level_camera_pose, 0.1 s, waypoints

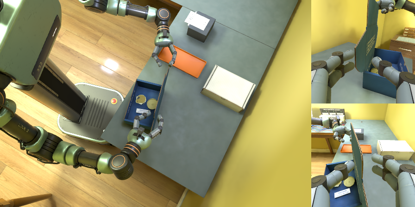R -15 926 210, 46 35 82, 88 -7 -46, 30, tips 0 -24 145, 12 23 147, -12 23 147. L 38 1026 491, 5 8 -100, -100 1 -5, 30, tips 0 24 146, 12 -23 147, -12 -23 147. Base. Camera 1198, -1 96 28, 100 1 0
R496731302546535582588493454030t500500500i500500500m500500500 L510757373505508400400501495030t500500500i500500500m500500500 B500500500

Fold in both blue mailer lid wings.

R497731307545535582589493454030 L510757361505509401400501495030
